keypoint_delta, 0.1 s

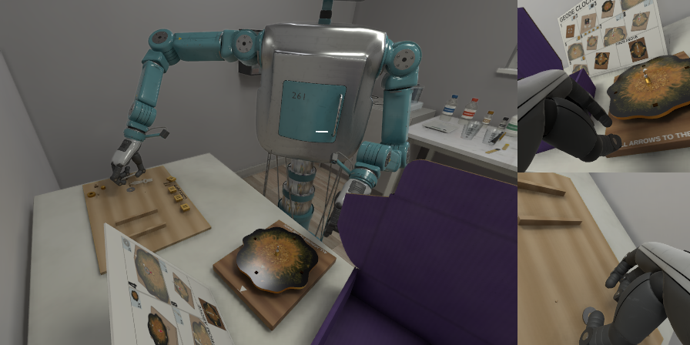R -394 442 671, 0 100 0, -43 0 -90, 22, tips 17 21 106, 17 73 107, 7 43 74. L 191 411 447, -34 93 -13, 35 25 90, 5, tips 15 -32 124, 16 -61 125, 6 -44 75. Base. Camera 1288, 2 50 87, 100 -5 0

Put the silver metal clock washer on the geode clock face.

R500506500502500504498500496t500500500i500501500m500500500 L500500500502501504498499496t500500500i500500500m500500500 B500500500
